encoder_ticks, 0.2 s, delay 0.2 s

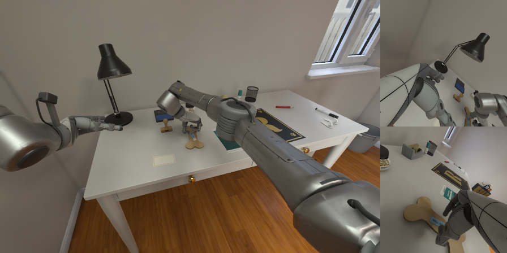R joints 81 24 -67 33 -134 103 -67, 786 -232 32, 2 -5 -100, -4 -100 5, 14, tips 16 30 123, 18 72 124, 7 47 79, -11 43 70. L joints 49 51 -20 125 -137 80 -54, 621 99 258, 45 -80 -39, -79 -56 24, 104, tips 9 10 133, 25 -112 135, 6 -113 135, -11 -113 131. Torso joints 584. Camera 141 -24 541, 79 -24 -57, -29 -96 0
2974,2323,1285,2422,522,3220,1284,14,16,30,123,18,72,124,7,47,79,-11,43,70,2601,2624,1820,3473,495,2953,1438,104,9,10,133,25,-112,135,6,-113,135,-11,-113,131,584

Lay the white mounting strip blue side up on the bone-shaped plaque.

2968,2459,1246,2734,544,3228,1520,15,16,29,123,18,73,123,7,47,80,-11,43,71,2598,2624,1819,3473,492,2951,1438,104,9,10,133,25,-112,135,6,-113,135,-11,-113,131,586
